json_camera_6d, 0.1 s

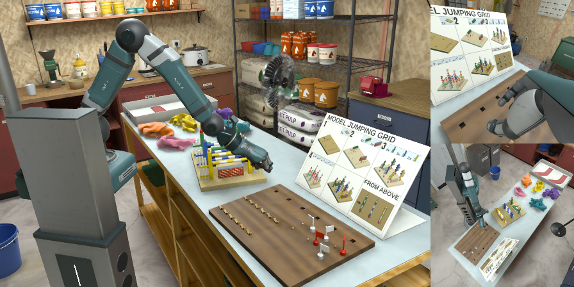R 161 84 1193, 36 63 69, 78 21 -60, 17, tips 15 24 124, 15 69 126, 6 44 74. Base. Camera 684, -7 -93 -37
{"arm": {"position": [0.161, 0.084, 1.193], "rotation": [0.519, -0.746, 0.416, 0.776, 0.208, -0.595], "gripper": 0.017, "thumb": [0.015, 0.024, 0.124], "index": [0.015, 0.069, 0.126], "middle": [0.006, 0.044, 0.074]}, "base": [0.000, 0.000, 0.000]}

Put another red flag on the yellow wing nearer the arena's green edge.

{"arm": {"position": [0.194, 0.109, 1.143], "rotation": [0.565, -0.725, 0.395, 0.733, 0.221, -0.643], "gripper": 0.018, "thumb": [0.015, 0.024, 0.124], "index": [0.015, 0.070, 0.126], "middle": [0.006, 0.044, 0.074]}, "base": [0.000, 0.000, 0.000]}
